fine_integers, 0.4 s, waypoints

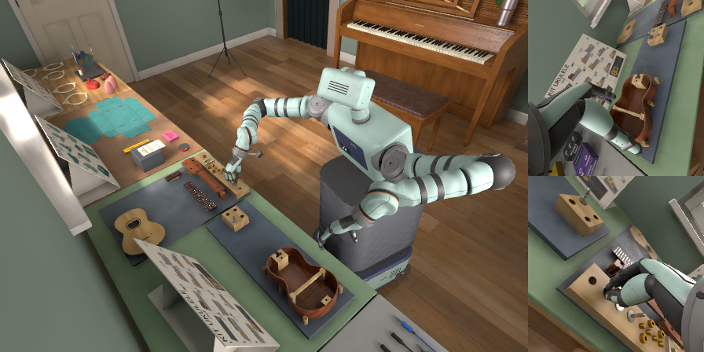R 586 -196 55, 0 0 -100, 97 24 0, 0, tips 13 34 104, 20 45 105, 5 43 105. L 472 360 200, 0 0 -100, -94 35 0, 81, tips 13 10 103, 18 -89 104, 3 -90 105. Base. Camera 885 831 1003, -29 -69 -66, -90 44 -7
58644,-19586,5470,19401,24699,-37,0,1302,3362,10410,2045,4539,10494,529,4276,10493,47171,36000,20005,-17964,25743,50,8060,1275,1032,10332,1777,-8903,10426,344,-8951,10525,0,0,0

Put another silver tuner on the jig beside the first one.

58991,-18334,9234,19395,24692,-28,0,1303,3475,10370,2022,4469,10465,525,4200,10540,47144,35999,20032,-17960,25732,59,8060,1275,1032,10332,1780,-8903,10426,344,-8951,10525,2,8,-2
